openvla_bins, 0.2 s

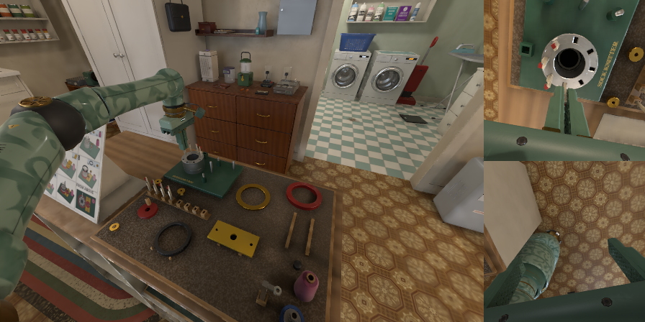R 448 175 162, 0 80 60, 91 25 -33, 110. L -210 -55 654, 0 79 61, -42 55 -72, 4. Base. Camera 470, 0 -80 -60

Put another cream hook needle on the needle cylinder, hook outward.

128 128 128 128 128 128 255 128 135 133 128 128 128 0 128 128 128
